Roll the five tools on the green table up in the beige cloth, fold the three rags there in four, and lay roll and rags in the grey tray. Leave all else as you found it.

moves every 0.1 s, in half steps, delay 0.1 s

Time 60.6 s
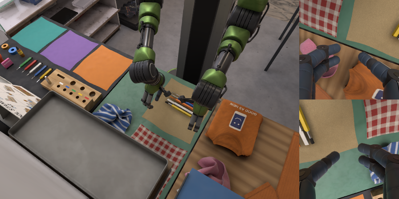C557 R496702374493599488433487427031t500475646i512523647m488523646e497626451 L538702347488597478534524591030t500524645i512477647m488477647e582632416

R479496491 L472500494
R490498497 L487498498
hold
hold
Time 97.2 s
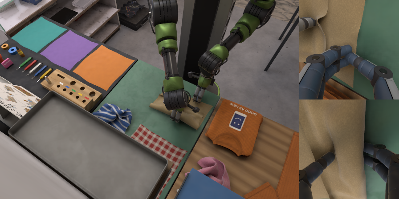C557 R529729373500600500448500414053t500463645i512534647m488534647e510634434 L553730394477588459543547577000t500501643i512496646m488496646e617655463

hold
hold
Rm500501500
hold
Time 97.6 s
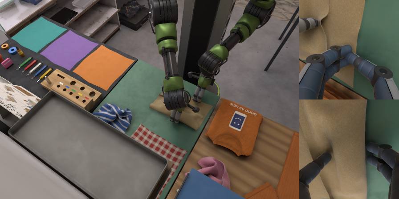C557 R529729373500600500448500414059t500461645i512537647m488537647e510634434 L553730394477588459543547577000t500501643i512496646m488496646e617655463

R499498504
hold
R501498506
hold
hold
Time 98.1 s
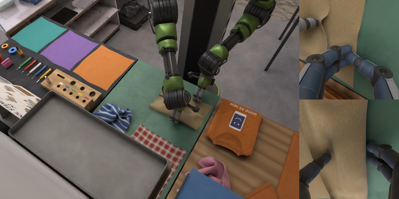C557 R529729373500600500448500414060t500461645i512537647m488538647e510634435 L553730394477588459543547577000t500501643i512496646m488496646e617655463

hold
R500496503 L500500503
R500488503e501484496 L500490503e500488500
R500470503e499466494 L500474503e500472500
R499452502e499450494 L500454503e500454500
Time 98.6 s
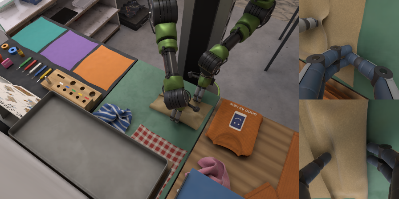C557 R529727373500600500448500414060t500461645i512537647m488538647e510633435 L553729394477589459543547577000t500502644i512497646m488496646e617654463

R499438502e499450502 L500440503m500507497e500446500
R499434504e498452506 L500434503e500446503
R499436504e498452506 L499436502t500494497i500507497m500506498e500446500
R499446504e500444497 L499446502e498446499
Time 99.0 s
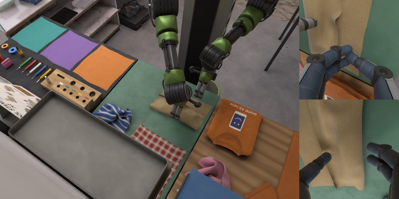C557 R529717373500600500448500414060t500461645i512537647m488538647e510626436 L553719394477589459543546577000t500502644i512497646m488496646e617647464

R499462502e501438486 L499464502e497454498
Lt500496498i500505498m500504498
Lt500501501i500501500m500501500
hold
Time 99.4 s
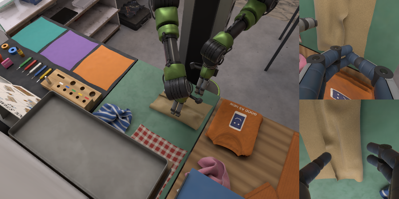C557 R529712373499600500448500414060t500461645i512537647m488538647e510617435 L553714394477589459543546577000t500503644i512496646m488496646e617638463

Lm500501500
Li500501500m500501500
Li500501499
hold
Li500501499
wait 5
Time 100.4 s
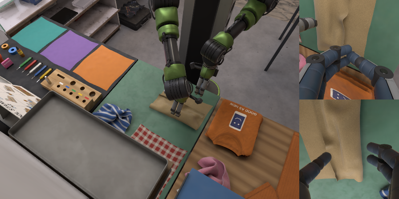C557 R529712373500600500448500414060t500461645i512537647m488538647e510617435 L553714394477589459543546577000t500504645i512496647m488496647e617638463

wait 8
R491500521499502502500t500503500i500497500m500497500 L504498498503502500500
R483500542497502500500t500512500i500488500m500488500 L510498493505502496500t500502500i500499500m500499499
R476502557496504502500 L514498491508502496500t500508501i500493500m500493500
R474500561493502502500t500512500i500488500m500488500 L514500491506500495500t500512501i500489500m500489500
R476502557493504502500t500512500i500487500m500487500 L513502492506500495500t500511500
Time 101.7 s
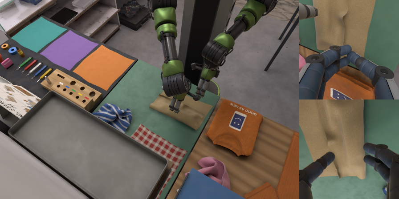C557 R526712379499600499447498415040t500471645i512528647m488528647e508627448 L555714392478590463545543578000t500508646i512493647m488493646e615639463

R479504557t500501500i500498500m500498500 L513502492506500495500i500493500m500493500
R483506552496504502500t500506498i500495498m500495498 L513502492509500494500
R484506551495502504500t500505500i500495500m500495500 L512502491509500494500t500501500
R485506549495502504500t500507499i500494499m500494499 L510504493509500494500
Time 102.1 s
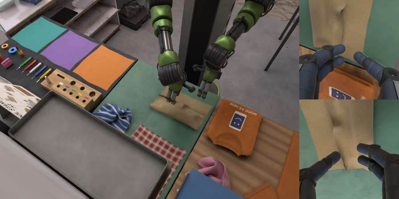C557 R523713389498600496445495416026t500478645i512521646m488521646e506634461 L557714391481592467546538580015t500517645i512484647m488484647e612639462

R487506548495502504500t500510497i500492498m500492498 L509504494506500495500
R491508546495504504500t500500501i500499500m500499500 L508506496506502495500
R493508545t500504499i500497499m500497499 L507506498506502495500
R496510542497504500500t500497502i500502501m500502501 L507506498509502494500
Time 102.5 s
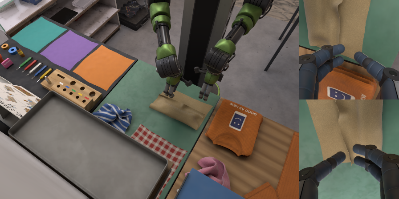C557 R520714396495600492444491417013t500485644i512515645m488515645e505638471 L559715390483594471548533581016t500517645i512484647m488484647e609640459

R497510540501502498500t500503499i500498500m500498500 L507506498510500493500
R497514538502502497500t500497501i500502501m500501501 L505510496512500494500
R499516537504502498500t500498501m500501501 L504512498513500492500
R501518536504502498500 L504514498512502494500
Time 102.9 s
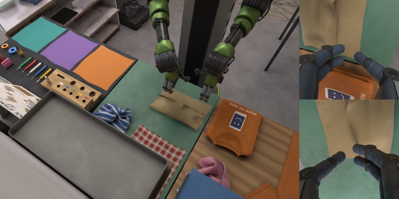C557 R520716403496600493443492418013t500485644i512515646m488515646e504640477 L560717389487597478549526583016t500517645i512484647m488484647e606641456

R501520536504502498500 L506516499512502491500
R502522534504502498500 L506518499510502493500
R503524532504502498500 L504520501512500491500
R506526532504502498500 L502522501510500493500
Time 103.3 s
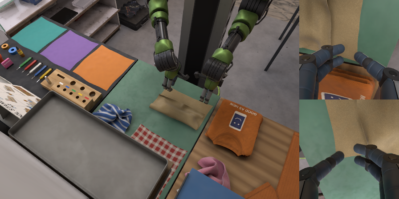C557 R520720409497600495442494419016t500483645i512516646m488516646e504640481 L561720389491598485551518584016t500517645i512484647m488484647e603642452

R505524529502502497500 L502520501510500493500
R504516521 L502514501508502496500
R503508512501502498500
hold
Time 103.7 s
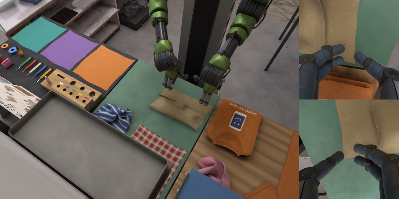C557 R521724413498600497441496419016t500483645i512516646m488516646e503641483 L561723389494599491552511585016t500517645i512484647m488484647e601642448

hold
hold
R500506497500498500500 L502508497501498498500
R500514493501498498500 L504516491505496496500
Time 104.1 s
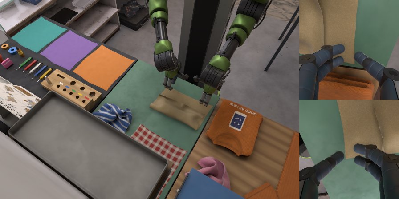C557 R521724413499600497441497420016t500483645i512516646m488516646e503641482 L561724389494599491552511585016t500517645i512484647m488484647e601642448

R502520491503498500500 L507520488508494496500
R502520491503498500500 L504518488508494496500
R501518496503498500500 L504518495508496496500
R500514500501498498500 L501516498506498495500
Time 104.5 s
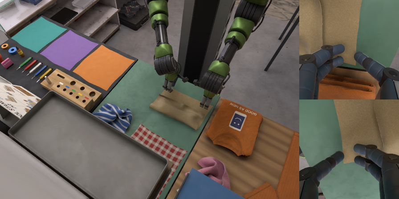C557 R521728412499600499442499419016t500483645i512516646m488516646e504640478 L562727387497600496549505587016t500517645i512484647m488484647e598642443

R500512503501500498500 L500514503506500495500
R500510503501500498500 L499510502505500496500
R500508503501500498500 L499506502504500498500
hold
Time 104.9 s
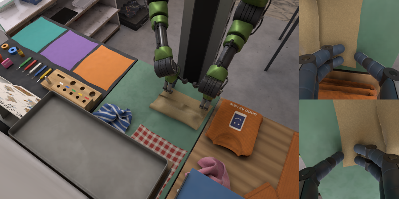C557 R521730412500600500442500419016t500483645i512516646m488516646e504639476 L562729387500600499549501587016t500517645i512484646m488484647e596642440

hold
hold
Rt500505500i500496500m500496500 Lt500495500i500504500m500505500
hold
Rt500505500i500496500m500496500 Li500504500
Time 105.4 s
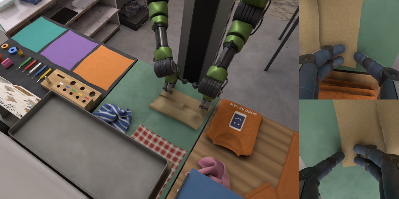C557 R521730412500600500442500419013t500485645i512515646m488514646e504639476 L562729387500600500549501587012t500515645i512486646m488486646e596642440

Rt500505500i500496500m500496500 Lt500495500i500505500m500505500
R500500500t500505500i500496500m500496500 Lt500495500m500505500
Rt500505500i500496500m500496500 Lt500495500i500505500
Rt500505500i500496500m500496500 Lt500495500i500505500m500505500
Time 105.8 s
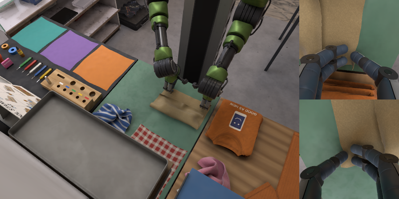C557 R521730412500600500442500419001t500491646i512510646m488509646e504639476 L562729387500600499549501587001t500509646i512490647m488492647e596642440

Rt500505500i500496500m500496500 Lt500495500i500505500m500505500
Rt500505500i500495500m500495500 Lt500495500i500505500m500505500
Rt500506500i500495500m500495500 Lt500494500i500506500m500505500
Ri500494500m500494500 Li500506500m500505500
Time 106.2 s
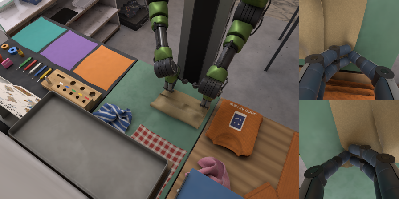C557 R521729412500600500442500419000t500494646i512507647m488507647e504639476 L562729387500600500549501587000t500506646i512495647m488495647e596642440

Rt500502499i500493499m500493499 Lt500493497i500505498m500506498
Rt500507497i500495498m500495498 Lt500486493i500510495m500511495
Rt500513494i500491496m500490496 Lt500481490i500514493m500515493
Rt500519490i500487493m500487493
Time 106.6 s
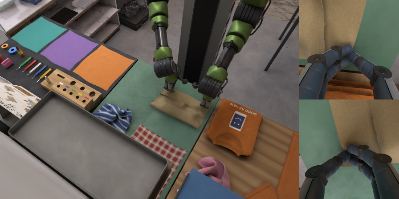C557 R521729411500600500442500419000t500494647i512505648m488505648e504639476 L562729387500600499549501587000t500504646i512497647m488497647e596642440

R499504504t500520490i500486493m500486493
hold
Ri500487494
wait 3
L502502501
hold
hold
R499500504499500502500 L500498503499500502500
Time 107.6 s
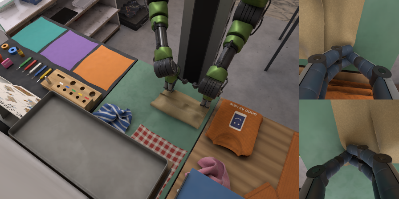C557 R521729411500600500442500419000t500496646i512505647m488505647e504639476 L562729387499600499549501587000t500503646i512498647m488498647e596642440

R499496504 L502492504496500502500
R501492506496500502500 L502488504493500502500t500484491
R502488507495500504500t500517491 L502484504492500504500
R504486508492500504500 L502484507492500504500
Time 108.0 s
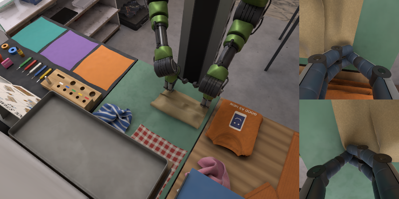C557 R521728412499600499442499419000t500498646i512504647m488505647e504640479 L562728387498600497549503587000t500502646i512498647m488498647e597642443

R504484508 L504484508491500506500
R503484510493500502500 L504484511491500506500
R504482511495500504500 L504484511491500506500
R506482512494500505500 L504484511492500504500
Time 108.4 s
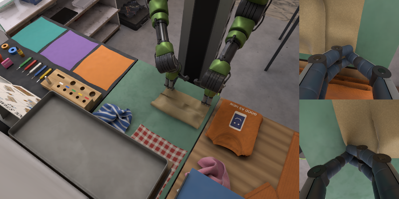C557 R522726413497600495442494419000t500498645i512503647m488505647e504641483 L563725388495600492549509587000t500502645i512498647m488498647e600642448

R506484512494500505500 L506484512492500504500t500503500i500498500m500498499
R504488508 L506488509
hold
Lt500500499i500500499
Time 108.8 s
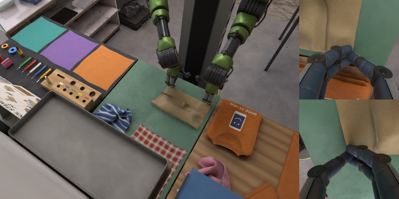C557 R523723414495599491442490419000t500498645i512503647m488505647e504641487 L564723389493599488549514586000t500505646i512496647m488496647e603642451

Lt500499499i500501499m500501499
Lt500498499i500502499
Lt500497499m500502499
hold
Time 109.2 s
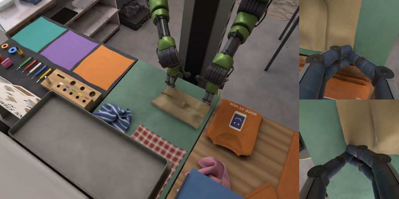C557 R522723414495600491442490419000t500498645i512503647m488505647e504641487 L564723389493599488549514586000t500504645i512496646m488496646e603642451

hold
Lm500502500
R500500503
hold
Lt500499500
hold
Li500501500m500501500
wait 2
Lt500499500
Li500501500
Lm500500499
Lt500500499
Li500500499
Lm500501500
Lt500498499i500502499m500502499
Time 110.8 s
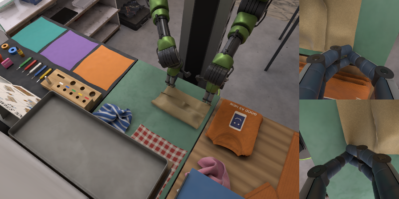C557 R523723414495600491442490419000t500498645i512503647m488505647e504641487 L564723389493599488549514586000t500504645i512496646m488496646e603642451

Lt500497499
Lm500502499
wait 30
L498502499
L495504494503500500500t500502500i500498500m500498500
L492506491504502498500t500510501i500490501m500490501
L493506490505502496500t500515500i500485500m500485500
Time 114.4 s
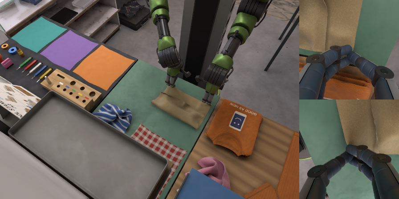C557 R523723414495600491442490419000t500498645i512503647m488505647e504641487 L563724388493599489549513586000t500507645i512494646m488494646e601642449

L493506492505502496500t500514500i500486500m500486500
L495508494505502496500t500509500
L495508494
L498510496505502496500
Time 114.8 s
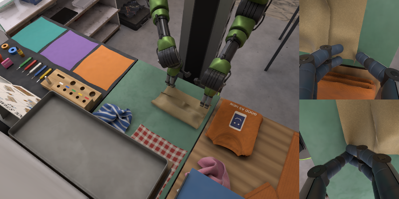C557 R523723414495600491442490419000t500498645i512503647m488505647e504641487 L562725387495600492550509586022t500520645i512481646m488481646e599642446

L498508496505500496500
L497510498505500496500
L497510498505502496500
L498512499508502496500
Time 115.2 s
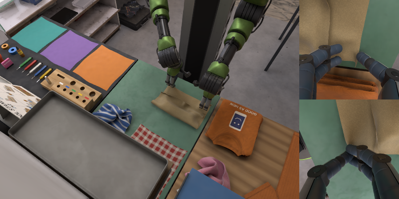C557 R523723414495600491442490419000t500498645i512503647m488505647e504641487 L562727386497600496551505586023t500521645i512480646m488480646e597642442

L498512499508502496500
L500514500507502498500
L500508500504502498500
L500504500
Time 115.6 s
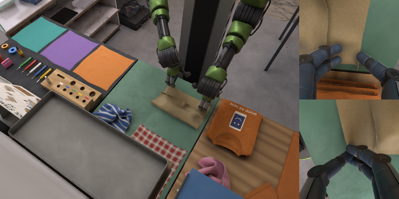C557 R523723414495600491442490419000t500498645i512503647m488505647e504641487 L561730386499600500552501585023t500521645i512480646m488480646e595642439

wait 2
L500500503i500499500m500499501
Lt500496500i500503500m500503500
Lt500495500i500504500m500504500
Lt500495500m500504500
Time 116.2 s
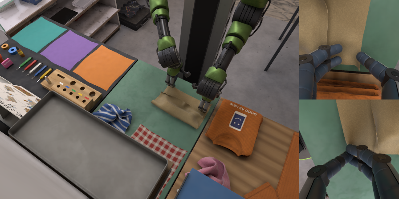C557 R523723414495600491442490419000t500498645i512503647m488505647e504641487 L561729386500600500552500585022t500520645i512481646m488481646e595642439

Lt500495500i500504500m500504500
Lt500495500i500504500m500504500
Lt500495500i500505500m500504500
Lt500495500i500505500m500504500
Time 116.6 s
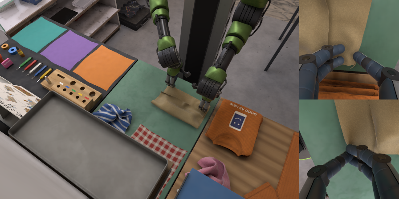C557 R523723414495600491442490419000t500498645i512503647m488505647e504641487 L561729386500600500552500585012t500514646i512485646m488485646e595642439

Lt500495500i500505500m500504500
Lt500495500i500505500m500504500
Lt500495500i500505500m500504500
Lt500495500i500506500m500504500
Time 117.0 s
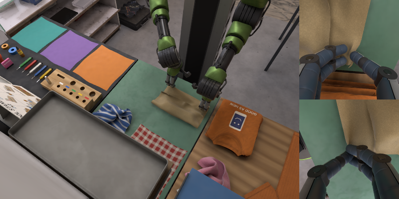C557 R523723414495600491442490419000t500498645i512503647m488505647e504641487 L561729386499600500552500585001t500508646i512490647m488490646e595642439

Lt500495500i500506500m500505500
Lt500494500i500506500m500505500
Lt500497499i500507499m500505500
Lt500499499i500502499m500506500
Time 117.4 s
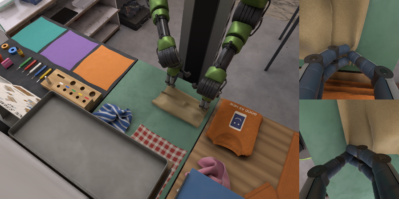C557 R523723414495600491442490419000t500498645i512503647m488505647e504641487 L561729386499600500552500585000t500506647i512492648m488494647e595642439

Lt500495498i500504498m500502499
Lt500489495i500508496m500505497
Lt500484493i500512495m500509495
Lt500481490i500515493m500512493
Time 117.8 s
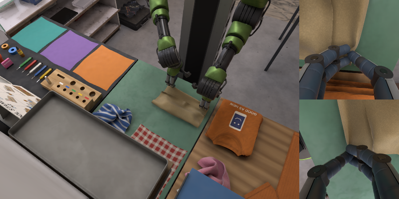C557 R523723414495600491442490419000t500498645i512503647m488505647e504641487 L561729386500600500552500585000t500506646i512493648m488495647e595642439

Lt500483491m500512494
L500502500
hold
hold
hold
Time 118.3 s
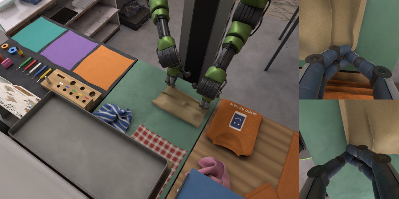C557 R523723414495600491442490419000t500498645i512503647m488505647e504641487 L561729386500600500552500585000t500502645i512494647m488496646e595642439

L500502500
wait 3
L500496503496500502500
R500498503 L502492504492498504500
R500496503497500500500 L502486507491498506500
L504484508491498506500
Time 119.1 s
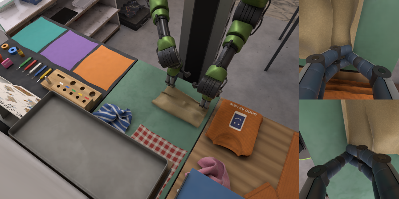C557 R523723414495599491442490419000t500498645i512503647m488505647e503641487 L561728386498600497552504586000t500501645i512496646m488496646e596642441

R502494504 L504482508488498506500
L504482508488498506500
R502494504499500502500 L504482508488498506500
R500494503 L502482507491500506500
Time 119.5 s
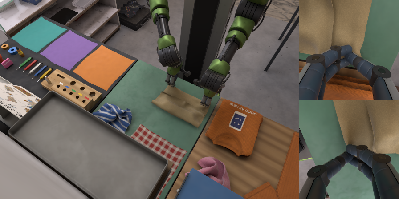C557 R523722415495599490442489419000t500498645i512503647m488505647e503641488 L562725387494599490550511586000t500501645i512496646m488496646e600642447

R500492503496500502500 L504482508491500506500
R500490503495498504500 L504480505491500506500t500502500i500501500m500501500
R502488504492498504500 L505480506492500504500
R502484504492498504500 L502480507492500504500m500501500
